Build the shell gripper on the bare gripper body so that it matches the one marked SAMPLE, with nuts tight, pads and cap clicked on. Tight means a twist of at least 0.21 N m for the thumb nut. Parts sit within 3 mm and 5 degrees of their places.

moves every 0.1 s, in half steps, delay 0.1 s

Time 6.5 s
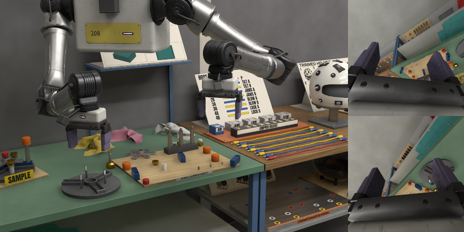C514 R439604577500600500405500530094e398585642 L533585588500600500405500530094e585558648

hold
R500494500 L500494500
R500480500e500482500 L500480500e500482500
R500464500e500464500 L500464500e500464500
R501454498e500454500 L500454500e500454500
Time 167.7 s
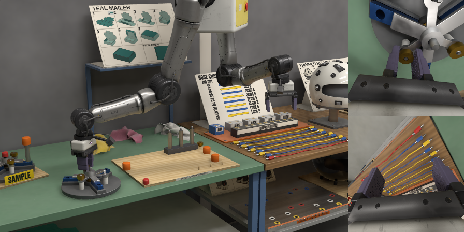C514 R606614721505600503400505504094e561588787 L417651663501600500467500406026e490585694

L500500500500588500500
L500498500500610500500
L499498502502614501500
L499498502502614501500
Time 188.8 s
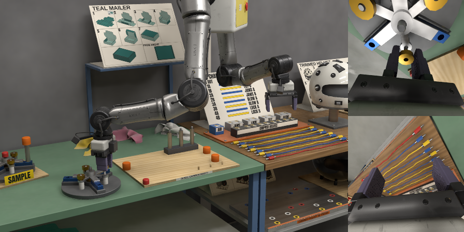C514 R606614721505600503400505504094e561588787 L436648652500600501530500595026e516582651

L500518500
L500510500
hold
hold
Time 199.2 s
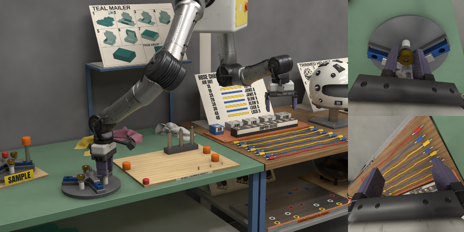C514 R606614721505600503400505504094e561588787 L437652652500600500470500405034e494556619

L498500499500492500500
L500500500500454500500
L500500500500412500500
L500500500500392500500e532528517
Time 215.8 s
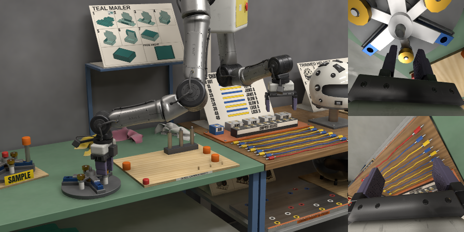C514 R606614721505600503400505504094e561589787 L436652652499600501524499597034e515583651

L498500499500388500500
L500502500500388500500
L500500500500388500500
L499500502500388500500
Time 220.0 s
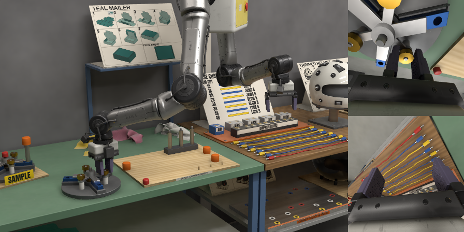C514 R606614721505600503400505504094e561589787 L436652652499600501584500554026e512577641

L503498499497606501500
L503498499499606502500e474466458
L501498498500608500500
L501498498499608502500
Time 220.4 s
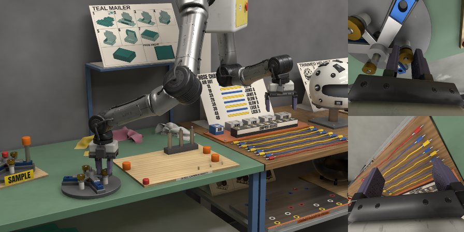C514 R606614721505600503400505504094e561589787 L436652652500600501598500480026e507570630

L501498498499608502500
L501498498499608502500e472470473
L500498500499600502500
L500498500500566500500
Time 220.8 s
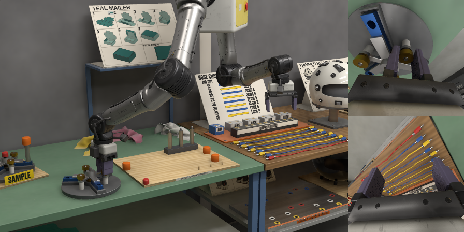C514 R606614721505600503400505504094e561588787 L436652652499600500556501417027e501563624

L500498500500528500490
L500498500500508500490
L500498500500502500490
hold
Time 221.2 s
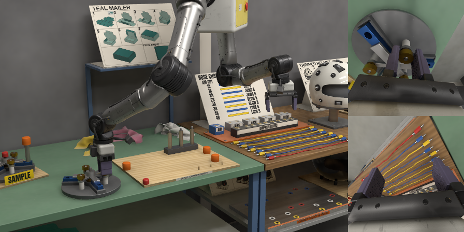C514 R606614721505600503400505504094e561588787 L436652652500600500539501408027e498561622

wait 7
L500496500500530500500
L500496500500554500500
L498498499500542500500
L498498499500516500500
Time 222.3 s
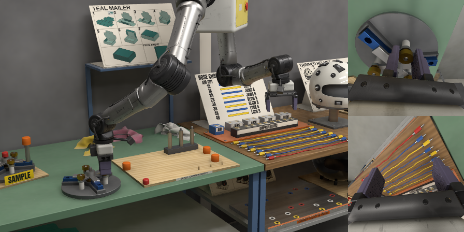C514 R606614721505600503400505504094e561588787 L437652652500600500521500402027e497559621

hold
hold
L500498500500504500515
L500498500500504500508
hold
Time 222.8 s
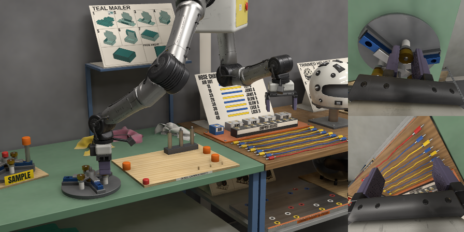C514 R606614721505600503400505504094e561588787 L437652652500600500514500401026e496559621

hold
hold
L500500500500500500500
L500492500
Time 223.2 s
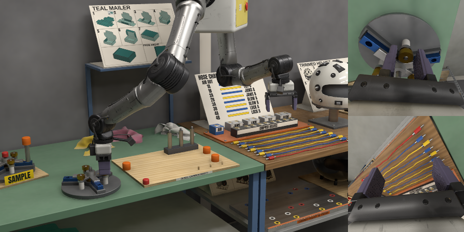C514 R606614721505600503400505504094e561588787 L436651652500600500513500401034e496558621

L500476500
L517468499
L548472502
L586488506500500500504e549474467
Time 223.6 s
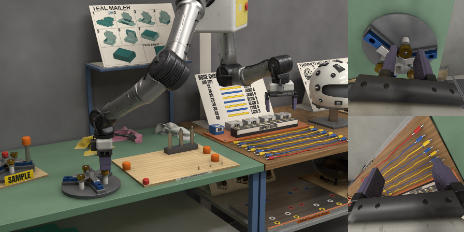C514 R606614721505600503400505504094e561588787 L439646652500600500513500401034e497555618

L615506507e564478469
L626522509e566486477
L620534508e561496488
L592540507
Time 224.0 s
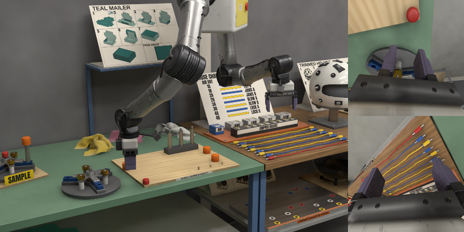C514 R606614721505600503400505504094e561589787 L462648653499600500513500401038e508551611

L552540504
L518530502
L502514501
hold
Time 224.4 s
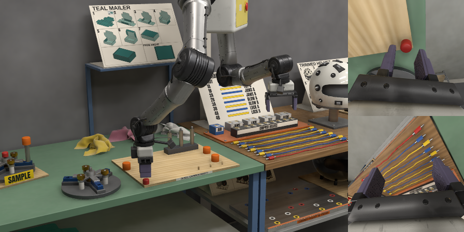C514 R606614721505600503400505504094e561589787 L472655654499600500513500401038e515553612

hold
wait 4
L498502499
hold
hold
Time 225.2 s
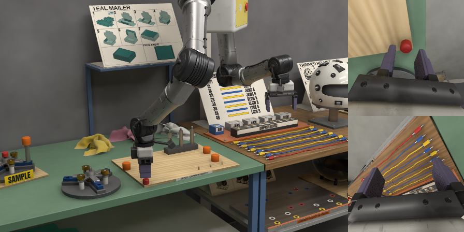C514 R606614721505600503400505504094e561589787 L472656654499600500513500401038e515553613

hold
L503512502499500497500
L505524503
L505530503
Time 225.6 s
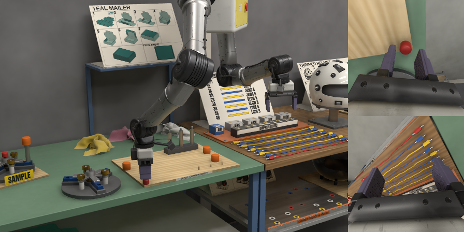C514 R606614721505600503400505504094e561589787 L472657654501600500513500401038e515554613

L503528499
L501518498
hold
hold
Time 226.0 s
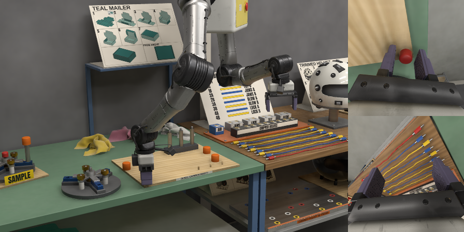C514 R606614721505600503400505504094e561589787 L473662654501600500513500401038e515558616

L500498500500500500462
hold
hold
hold
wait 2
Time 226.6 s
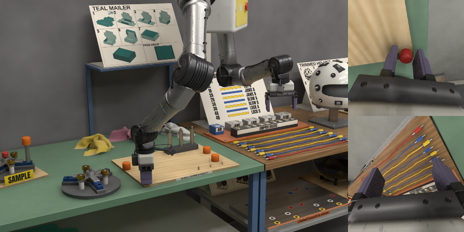C514 R606614721505600503400505504094e561589787 L473662654501600500513500401028e515558616

hold
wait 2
L500492500
L500486500
L498482499
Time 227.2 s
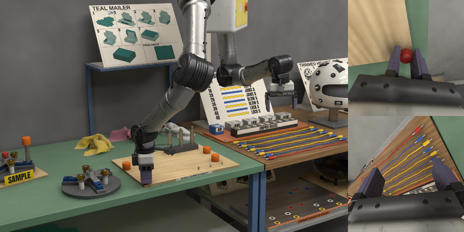C514 R606614721505600503400505504094e561589787 L473661654501600500513500401022e515557616

L500482500
hold
hold
L500500500
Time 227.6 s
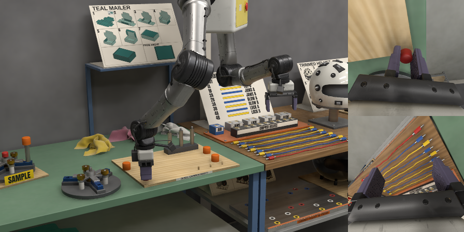C514 R606614721505600503400505504094e561589787 L473658654501600500513500401022e515555614

hold
L498496499
L491486499
L477472500e494488491
L444456496e475484492
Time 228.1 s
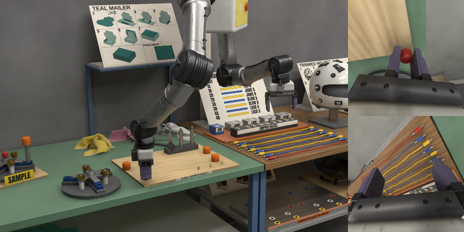C514 R606614721505600503400505504094e561589787 L472657654501600500513500401022e515554613

L413446496e455484493
L387444494e440490498
L377448495e436498508
L372456494
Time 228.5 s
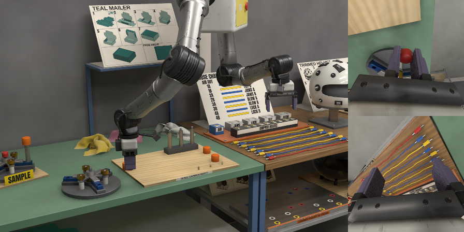C514 R606614721505600503400505504094e561589787 L456647653501600500513500401022e506551612

L374468495
L390488496
L415506497
L454520498
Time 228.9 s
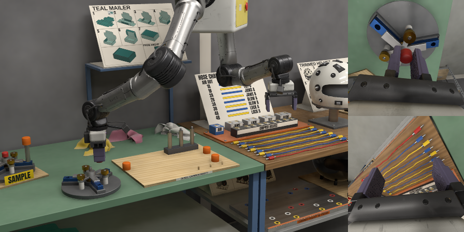C514 R606614721505600503400505504094e561588787 L430640652501600500513500401022e492554618

L487524499499500502500
L501516498
hold
L500500500
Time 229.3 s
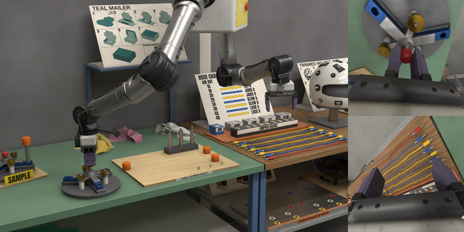C514 R606614721505600503400505504094e561588787 L424644652501600500513500401022e489557623

hold
hold
hold
L498502499
L498504499
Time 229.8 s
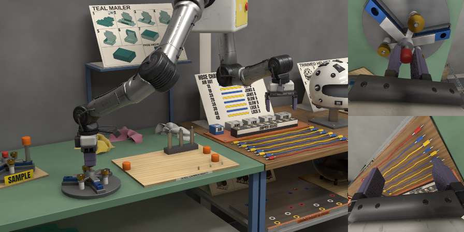C514 R606614721505600503400505504094e561588787 L424644652500600500513500401022e489557623

L498510499
L500514500
L500518500
L500518500
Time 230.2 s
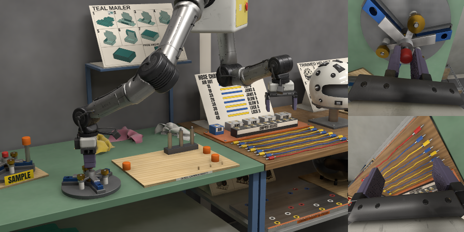C514 R606614721505600503400505504094e561588787 L424646652501600500513500401022e488558624

L500516500
L500516500
hold
hold
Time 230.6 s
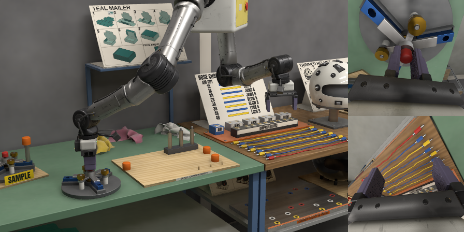C514 R606614721505600503400505504094e561588787 L424647652501600500513500401022e488559625

hold
L500506500
L500496500
L500494500
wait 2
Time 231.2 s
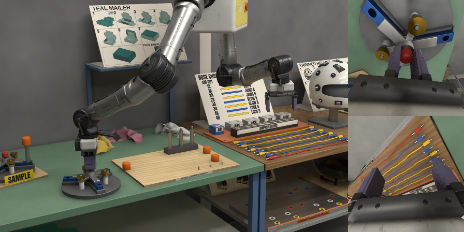C514 R606614721505600503400505504094e561589787 L424647652501600500513500401022e488559624

hold
L500500500
L500500500500500500514
L500500500500500500508
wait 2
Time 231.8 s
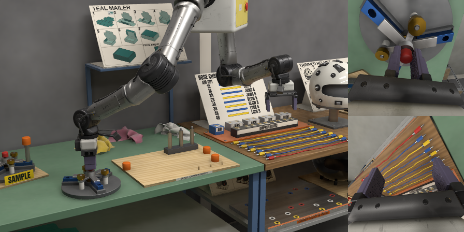C514 R606614721505600503400505504094e561588787 L424647652500600500513500401022e488559624

hold
L500500500
L500498500
L500486500
L502472504
